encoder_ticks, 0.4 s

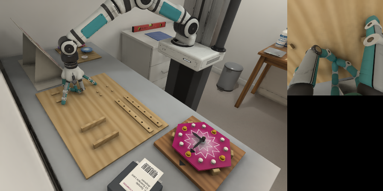R joints 12 58 67 0 55 60, 723 -135 811, 0 0 -100, 31 -95 0, 8, tips 0 -12 131, 106 -34 135, 7 9 132, -7 10 132, -106 -34 135. Torso joints 642. Base. Camera 975 635 1378, -56 -57 -60, -75 65 8
2180,2710,2805,2050,2675,2734,8,0,-12,131,106,-34,135,7,9,132,-7,10,132,-106,-34,135,642,0,0,2048

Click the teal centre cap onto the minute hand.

2179,2707,2806,2050,2678,2735,0,0,-1,123,98,-32,140,0,0,124,0,1,123,-100,-33,140,642,0,0,2048
